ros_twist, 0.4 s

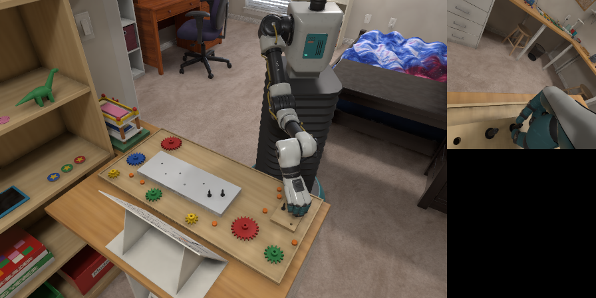R 665 -136 46, 0 0 -100, 95 31 0, 2, tips 15 34 124, 16 58 126, 6 44 74, -10 40 66, -22 39 60. Base. Camera 1316 -411 886, -76 2 -65, 2 100 1

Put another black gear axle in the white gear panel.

twist: {linear: {x: 0.000, y: 0.001, z: 0.013}, angular: {x: 0.00, y: 0.00, z: 0.00}}
gripper: {position: 0.000}
thumb: {thumb_x: 0.000, thumb_y: 0.006, thumb_z: 0.000}
index: {index_x: 0.000, index_y: -0.006, index_z: 0.000}
middle: {middle_x: 0.000, middle_y: 0.000, middle_z: 0.000}
ring: {ring_x: 0.000, ring_y: 0.000, ring_z: 0.000}
little: {little_x: 0.000, little_y: 0.000, little_z: 0.000}
cmd_vel: {linear: {x: 0.000, y: 0.000}, angular: {z: 0.000}}
